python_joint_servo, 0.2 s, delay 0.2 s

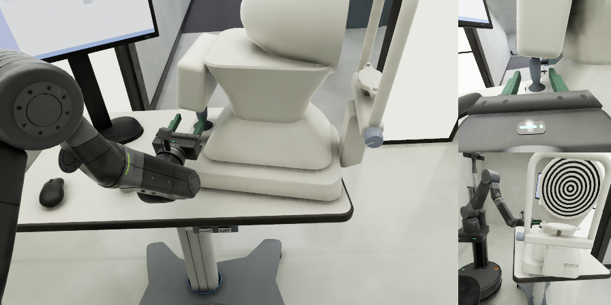R joints -53 51 88 153 60 17, 361 634 163, 24 96 14, 97 -25 0, 58. Torso joints 445. Camera 498 -89 627, -4 78 -63, 100 1 -6
arm.servo_j([-0.918, 0.888, 1.528, 2.677, 1.049, 0.303])
arm.gripper.move(0.058)
torso.move(0.445)

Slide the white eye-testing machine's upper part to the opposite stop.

arm.servo_j([-0.973, 0.984, 1.279, 2.694, 0.893, 0.343])
